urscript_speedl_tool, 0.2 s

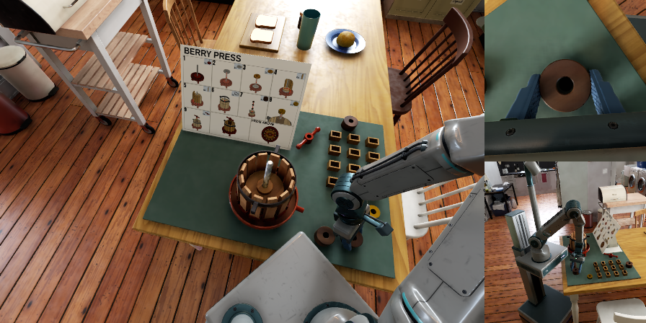R 331 725 142, 33 89 -32, -68 0 -73, 53. Base. Head 52 61. Camera 763, 0 87 49, 100 0 0

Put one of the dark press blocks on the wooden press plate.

speedl(in_tool([0.024, 0.009, -0.104, 0.00, 0.00, 0.00]), a=5)
rq_move(155)
set_base([0.000, 0.000, 0.00])
set_head([0.00, 0.00])
